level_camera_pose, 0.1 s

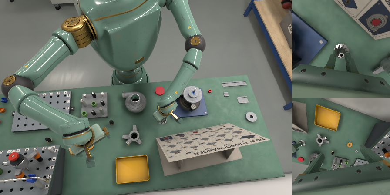R -191 729 136, 0 100 0, -82 0 -58, 110. L 101 979 328, -1 100 1, -81 0 -59, 28. Base. Camera 1014, 1 91 42, 100 -1 0
R452682284500600500418500442110 L525745332499600501419500441028 B500500500

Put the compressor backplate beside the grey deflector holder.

L525743332499600501419500441028
